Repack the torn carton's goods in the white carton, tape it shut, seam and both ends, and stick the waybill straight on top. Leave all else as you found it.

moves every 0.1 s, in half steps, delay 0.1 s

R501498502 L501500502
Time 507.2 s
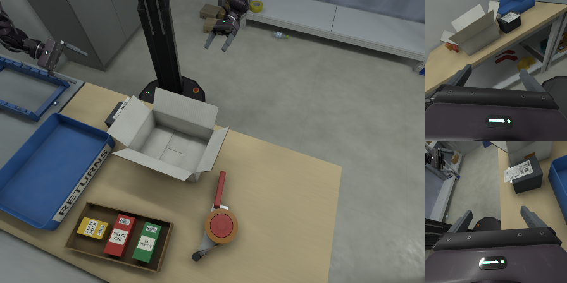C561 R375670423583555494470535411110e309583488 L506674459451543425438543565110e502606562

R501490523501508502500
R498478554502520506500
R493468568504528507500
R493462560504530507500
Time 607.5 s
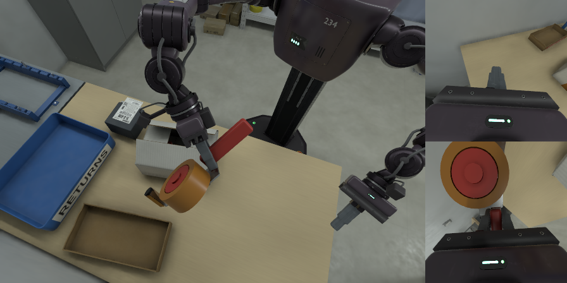C561 R503621302542571444498562578022e489589413 L583656272441558444431500572000e693593336

R439486540497524477500
R432490543495524475500
R430492544497526474500 L494498508498502501540
R430494544497526474500 L461500532498508501540
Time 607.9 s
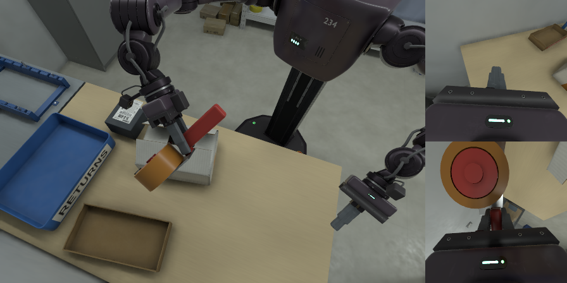C561 R488619310543562435526561575022e481597425 L582656272440557444432500573000e693593336

R429494543498526476500 L428502554500516500540
R429494543498526476500 L413504564500520500540
R429494543498526476500e486518545 L410504566500522500540
R429494546498524476500 L411502568500522500540
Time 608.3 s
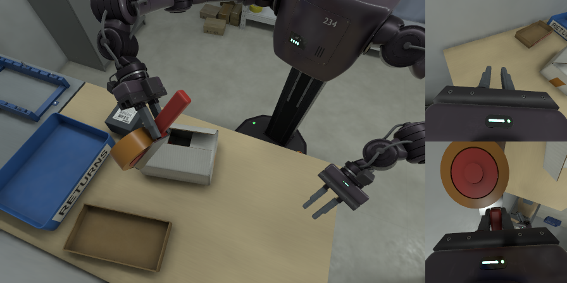C561 R474618318541555427550554568022e477601433 L567657283434557452441500581029e689602329

R429492546497524477500 L412500567500520500534e435580452
R427494544495526475500 L412502567500520500500e428572456
R427496544497526474500 L412504567498522501500e420572465
R427496544498526476500 L412506567500522500500e415570469
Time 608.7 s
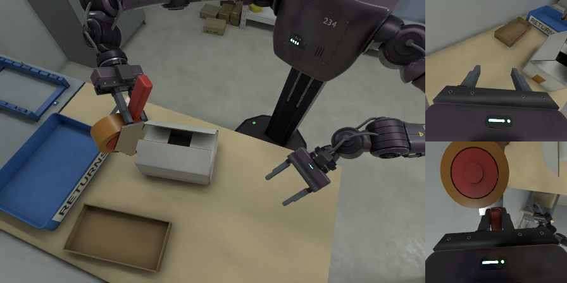C561 R457618327536546418572543555022e475605443 L546658297427557463455500589070e675620319

R429492543498526476500 L414502565500520500500
R429492543498526476500 L414502565500520500500
R430494544498526476500 L415504567500520500500
R430496544498526476500 L415502567500520500500
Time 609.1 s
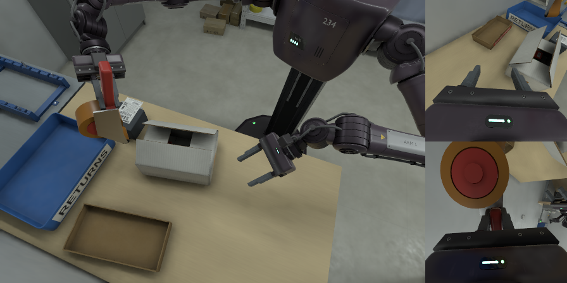C561 R438617338526538411590524536022e474609451 L524659313422558476471500596070e651635313

R432496543498526476500 L415502567501522502500
R431494542498526476500 L416502564501522502500
R433498542498526476500 L417502563498520501500
R444508536498526476500 L418504564498520501500
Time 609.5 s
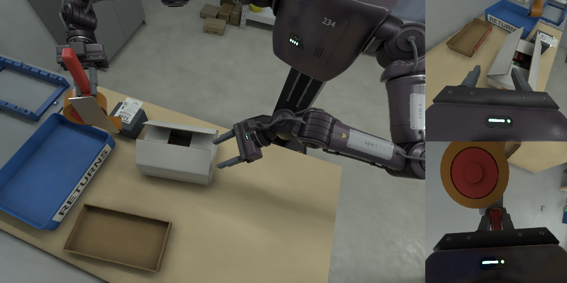C561 R423617346516534407598508520022e474609453 L506660326419558488486500599070e636639312

R453522528500526474500 L418504564500520500500
R467538519500526474500 L421504562501520502500
R479552515498526476500 L429510556501518502500
R491566508498526476500 L452530539500512500500
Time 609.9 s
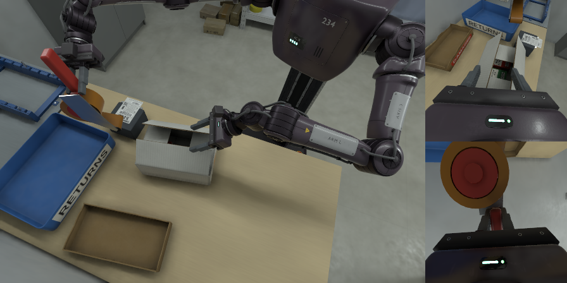C561 R413625351504532405599488500022e474614456 L487662339418558501501500600070e616641315

R498572504498524476500 L478548521500508500500
R504574502498520478500 L494560505
R506572501499514483500 L503566500
R503570500500508487500 L506564498
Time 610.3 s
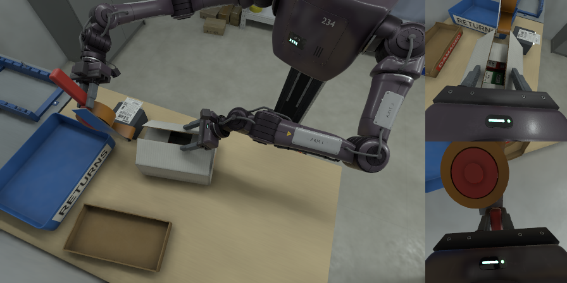C561 R411641352493531405594470483022e477627463 L481673344419558505506500600070e610644319

R501570502500504490500 L506558498
R501568502498502491500 L504550499500498500500
R500560503498500491500 L506544498
R503534500 L507532496
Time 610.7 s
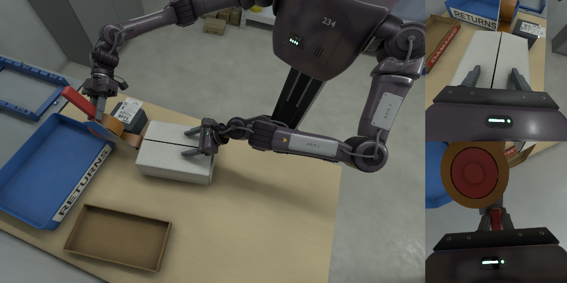C561 R411659352493530405590461481022e480634461 L481683344417556505506500600070e613648321

R504506499
R506498501
hold
hold
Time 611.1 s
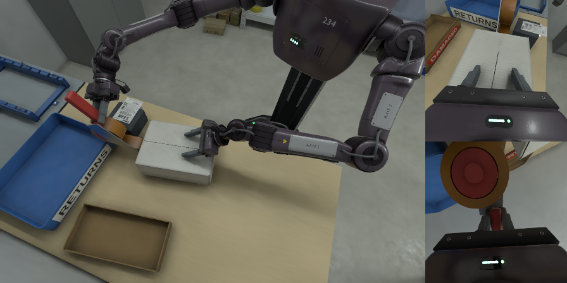C561 R411661352493530405590461481022e480634460 L481684344417556505506500600070e613648321

hold
R503496497
R505494496
hold
R504496499
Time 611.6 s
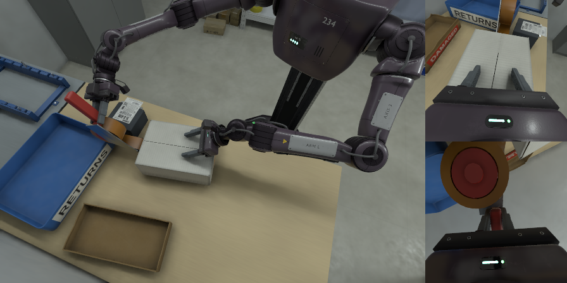C561 R411661352494530405590461481022e480634460 L481684344417556504506500600070e613648321

hold
hold
R518496493499498498500
R531496485499494498500
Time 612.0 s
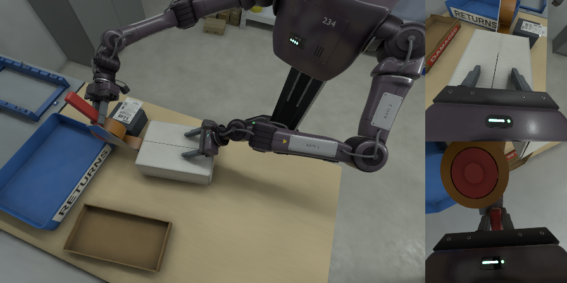C561 R411661352494530405590461481022e480634460 L481684344417556504506500600070e613648321

R536496484500494500500
R534494485500494500500
R527480488
R516460494e492482496
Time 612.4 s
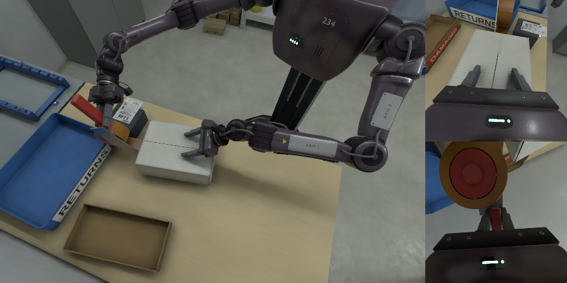C561 R416661349496531405592463484023e480636461 L481684344417556505506500600070e613648321

R510448500
R513444500497498497500
R523444497500498510500
R538444492503498523500
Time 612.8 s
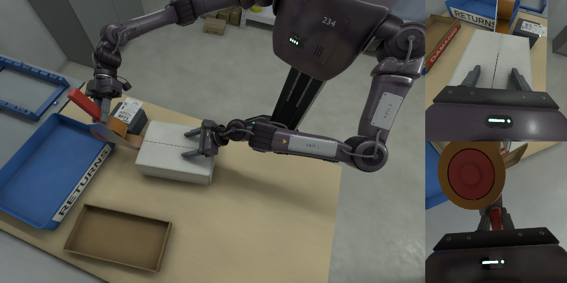C561 R417651348497530405592464485024e479633463 L481684344417556504506500600070e613648321

R549448493504498530500
R559458493504498533500
R568472491504500533500
R574486489505500532500
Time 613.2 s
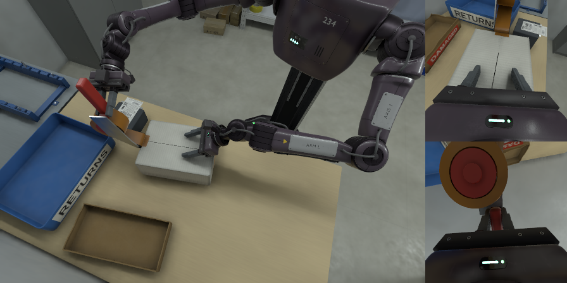C561 R427641347490532406598486485022e480631470 L481684344417556504506500600070e613648321

R571500488505498532500
R566512489505498532500
R569516490506500529500
R578520488507500521500
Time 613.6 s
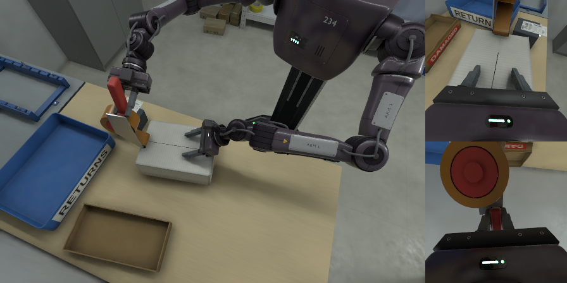C561 R442638344481531407598513485022e482631478 L481684344417556504506500600070e613648321

R577520486505498509500
R566520489
R541520493
hold
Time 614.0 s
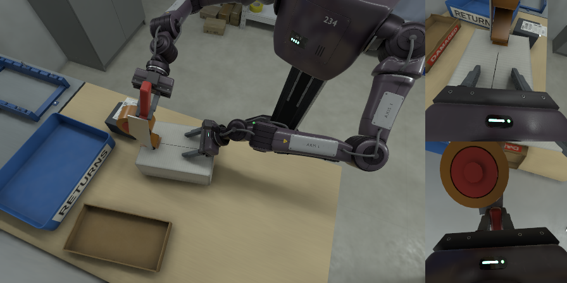C561 R457638342477530407595526485022e483632480 L481684344417556504506500600070e613648321

hold
hold
R517520496503500497500 L509496495501504494500
R535520495 L514478489501510494460
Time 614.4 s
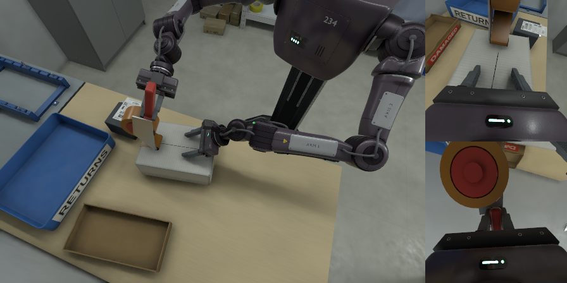C561 R459638342478530407596525485022e483633480 L481684344417556504506500600070e613648321

R543520493503500497500e500504497 L518474475499520496460
R545520494504500499500 L526484466499530496460
R542520494504500499500 L529494460499534496460
R545520494504500499500 L531496459498534494460
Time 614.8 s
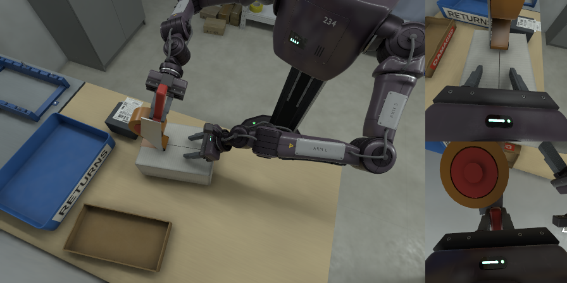C561 R467638341477530407595528485022e483633480 L485680339421559516520501598054e614643317

R565522491505500506500 L529496460498534494461
R588526487506498513500 L529498460499534496500
R601530484506498516500 L532498461499534496500
R603530483506500516500 L531498462497532497500
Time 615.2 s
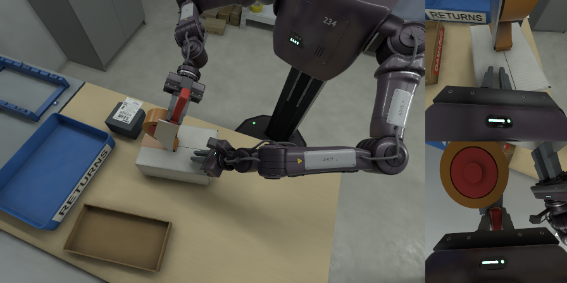C561 R480639339474529408592536485023e484636477 L491680330430562535545501589006e614635313

R600526483506500513500 L524506470497526497500
R598524484506500513500e512540449 L518516480500516497500
R594522485504500515500e508532444 L509522492499508498500
R589518486503498513500e504522435 L503528500
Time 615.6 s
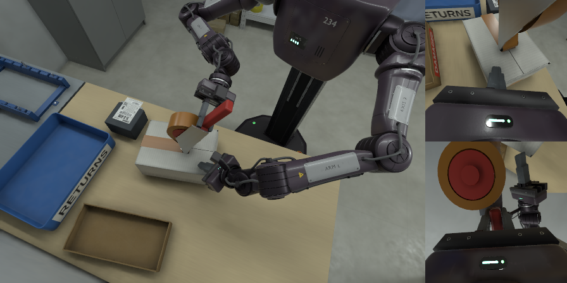C561 R504642335468527409584553486024e486646465 L496682323440564548562500579000e610629312

R582516487505498512500e499510420 L501520502
R574514486503500510500 L504516502
R569514487503500510500 L506516501500500497500
R561516489505500512500
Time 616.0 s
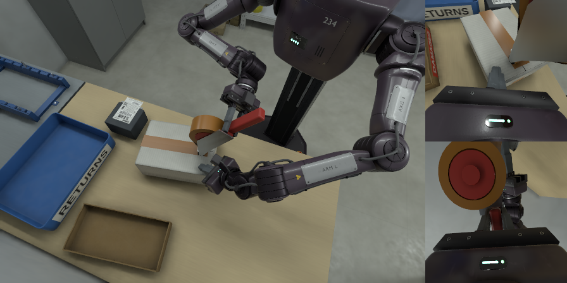C561 R519644333466525409578561488023e485646451 L496684323439564548563501578000e609630313

R551516492503500513500e518482392
R546514493503500513500e545526419 L504516502
R547514495503500513500e580592465
R546518496503500513500e606624503
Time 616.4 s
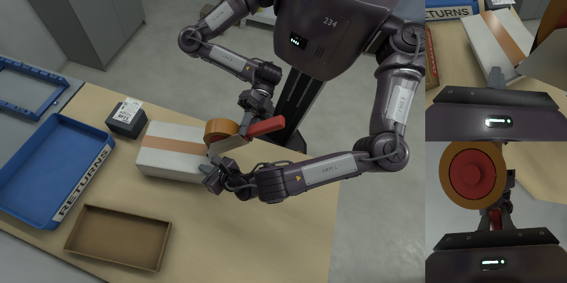C561 R530646331464523410571570489023e490644428 L496684323439563548563501578000e609630313

R546528496503502516500e609610516
R539530497501502520500e589574517
R523530497e552544525
R500526500501500504500e521524535
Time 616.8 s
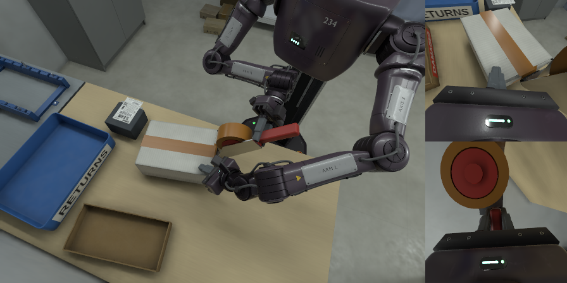C561 R540653329461520410562578491022e514669432 L496684323439563548563501578000e609630313

R478514505e500512541
R471506509e492506540
R482504507e499506530
R490512503e502506519
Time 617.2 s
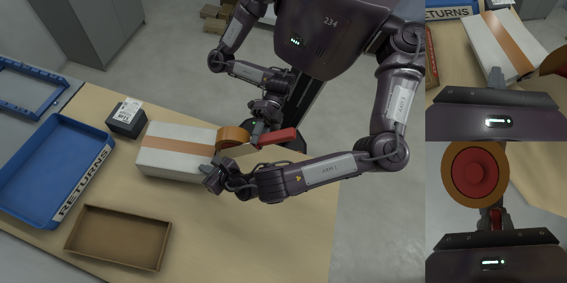C561 R537656329461521410563577491023e514671439 L496684323439563548563501578000e609630313

R494524502
R494534502
R494538502
R493528504500500503500
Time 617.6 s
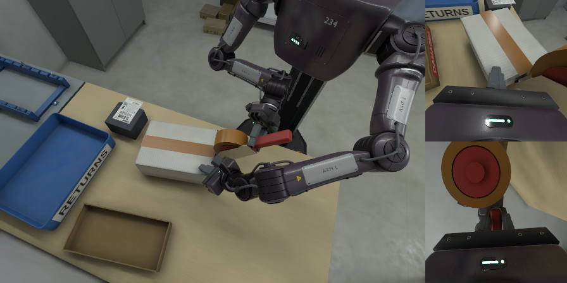C561 R537661330461521410563577491023e515672443 L496684323439563548563501578000e609630313

R483504504498500494500
R471484506497500484500
R464472506497500477500
R465472508497500477500
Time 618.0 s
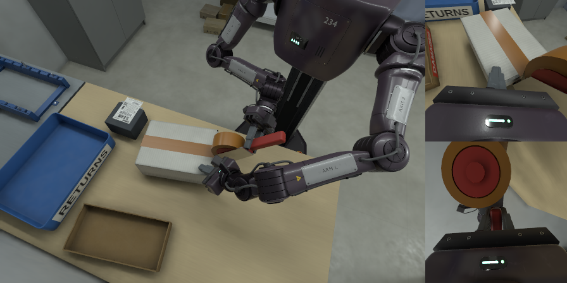C561 R533663330464524410571569490023e510670449 L496684323439563549563501578000e609630313

R469478507498500481500
R485482504498502488500
R508482501e499500483
R527470496
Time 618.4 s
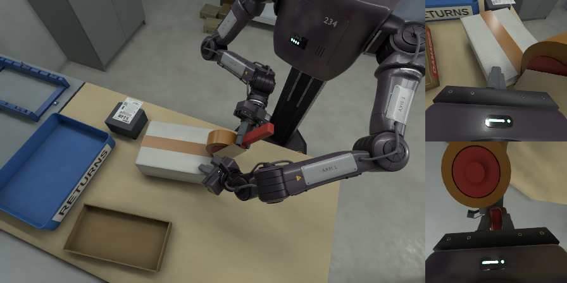C561 R528659331467527410580558488023e507668452 L496684323439563548563501578000e609630313

R532444495499500506500
R530424496500500510500
R530418496500500510500e542504416
R526432497500500510500e555510431
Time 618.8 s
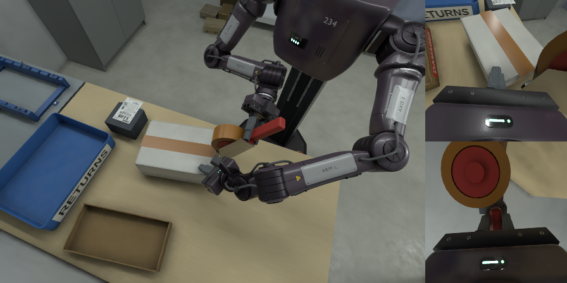C561 R534648330466526410578561488023e511669439 L496684323439563548563501578000e609630313

R513464500e536508465
R504488502
hold
hold
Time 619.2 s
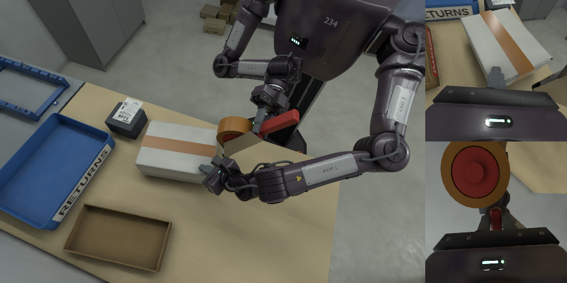C561 R537640329465525410576564488023e520671430 L496684323439563549563501578000e609630313

hold
hold
R498498504
R498500507
hold
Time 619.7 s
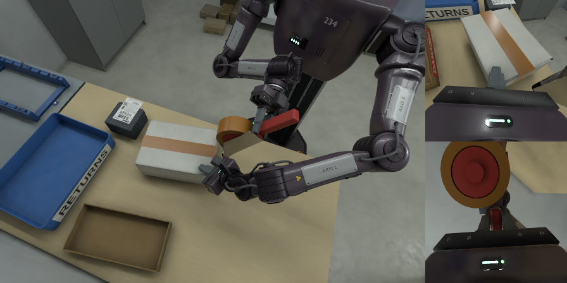C561 R537640330465525410576564488023e520671430 L496684323439563548563501578000e609630313

hold
R501496502
L505514503
L515490496499498496500
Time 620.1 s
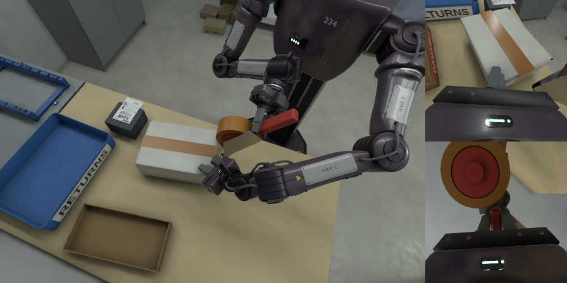C561 R537640330465525410576564488023e519671430 L496684323439563548563501578000e609630313

R498498501500498503500 L524458485499496496500
R496502493503490510500 L531432469500488500500
R493506485508482519500 L543430457498478501500e561496483
R488510482512478524500 L549436449500470500500
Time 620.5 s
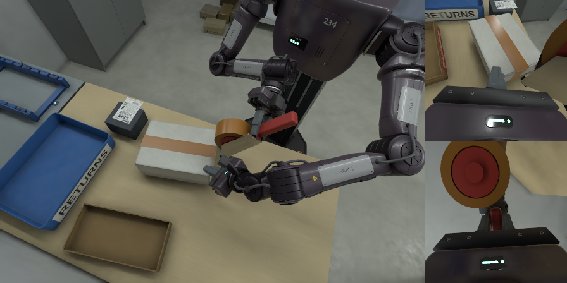C561 R536641328469526409574567494023e516670433 L502674317437564544557500582000e615627310

R486514480512478524500e502516568 L551440445501468502500
R486518480513476523500e540532558 L555444444500466503500
R486520480513476523500 L560444443500464503500
R483520480513476525500 L564448442501464502500
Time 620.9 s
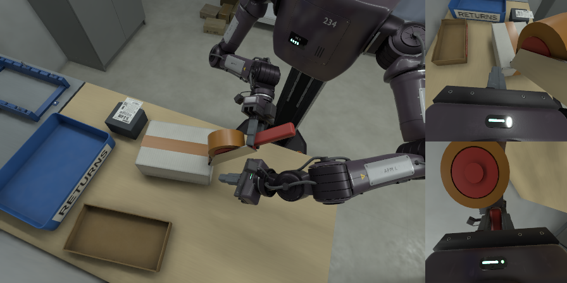C561 R533645322480531407561578513022e516673445 L514661304427563526534501594000e633627308

R482520478513476525500 L565452444501464502500
R482520478513476525500 L569460448500464503500
R482518481513474525500 L572468452500464503500
R482516481513474523500 L574476455500464503500
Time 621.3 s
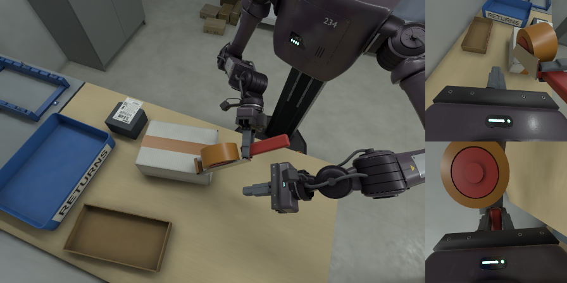C561 R529650316492538408541586531022e524676444 L529651292421562504506501600000e651624309

R482518481513476523500 L575482456500462503500
R483518480513476525500 L578488459500462503500
R483518480512476527500 L582494464500464503500
R483520483513476525500 L584504467500464503500
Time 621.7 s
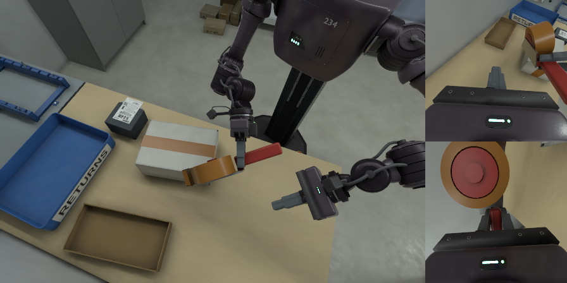C561 R525655311502547412518587546022e524674434 L547648281422560481477501597000e669619315

R484520487512476524500 L585510471498462501500
R484522487512476524500 L586514476500462500500
R485526489513474525500 L589520479500464503500
R488526489513476525500 L591524482500464503500
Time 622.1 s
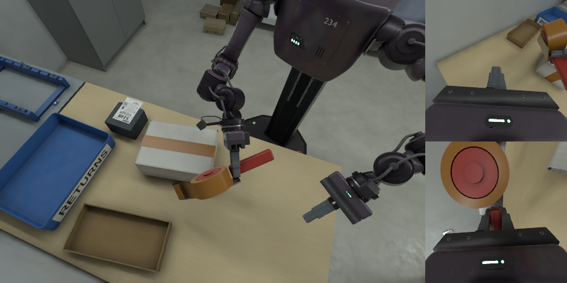C561 R522661307510557418493582556022e518668426 L566651275430559460450500587000e685608325

R490528490510476525500 L592526486498462501500
R488530492510476525500 L572520493498470501500
R488530495512476524500 L533508499e509492514
R488532495512476524500
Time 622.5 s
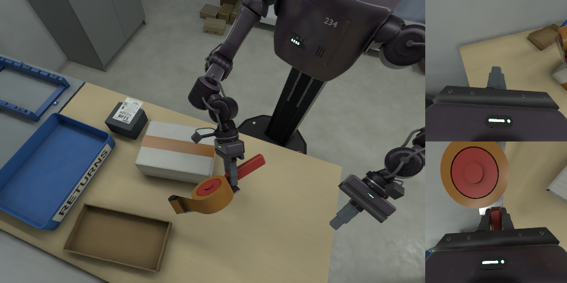C561 R520668304514567427467573560022e511662421 L583656272441557444431500573000e693595336

R491534495512476524500
R492532496512476524500
R492530496510476525500
R490532498510476525500
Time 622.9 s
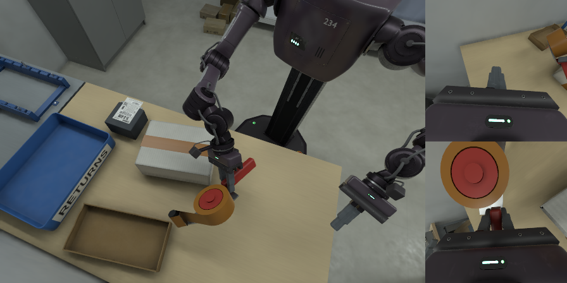C561 R518677302514577438444558559022e507655415 L583656271440557444431500573000e694595336

R490532498511476522500
R489532496511476522500
R489532496510476525500
R489530496510476525500
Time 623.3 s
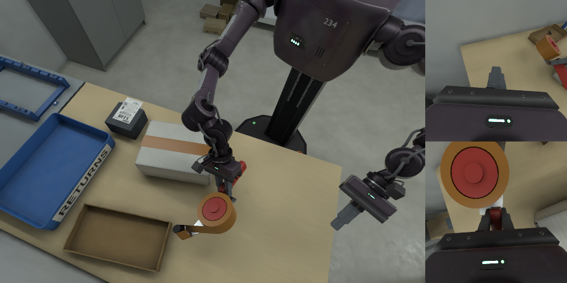C561 R515686300510586450422538549022e506647408 L583656272440557444431500573000e694595336

R489530496511476522500
R489530496511476522500
R489530496510476525500
R488530495510476525500
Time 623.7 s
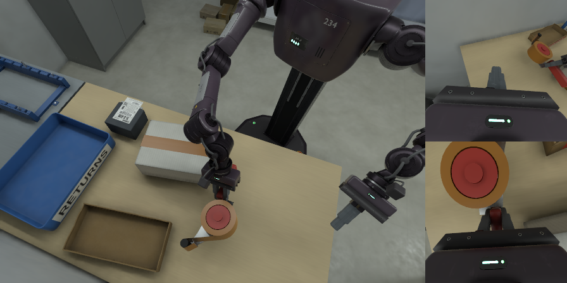C561 R513693299504591459410521537022e507641403 L583656272440557444431500573000e694595336

R488530495511476522500
R489534496508478519500
R493538498506484516500
R496538501503490510500
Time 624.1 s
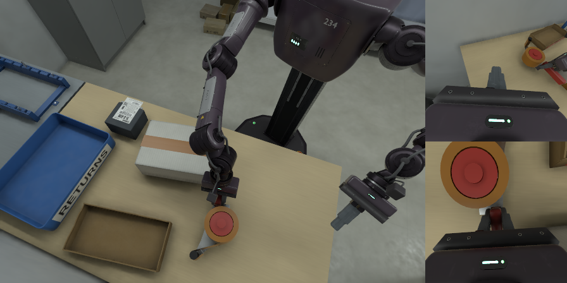C561 R510703297494595468402501521022e512635395 L583656272440557444431500573000e694595336

R498534501
R500526503497500500523
R501510504
hold
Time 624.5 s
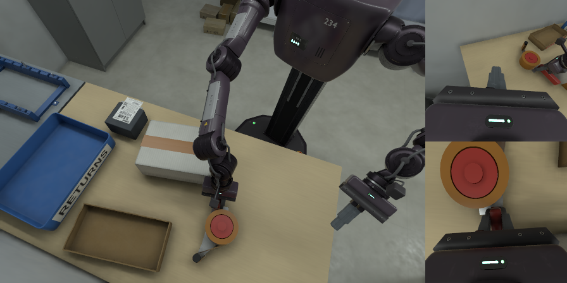C561 R510709297494595469402500519022e514636395 L583656272440557444431500573000e694595336

hold
hold
hold
hold
hold
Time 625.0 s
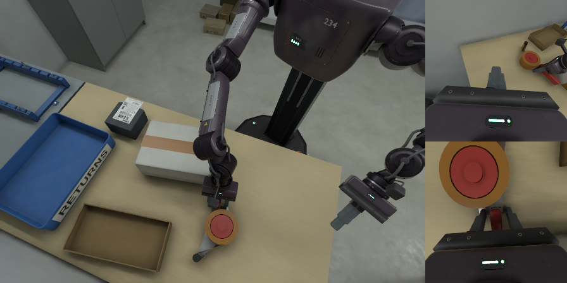C561 R510709297494595468402500519045e514636395 L583656272440557444431500573000e694595336

hold
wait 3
R504462517 L487500519500502500500
R504426527499502498500 L471502534500504500500
R503408523495504494500e476498517 L465502539500506500500
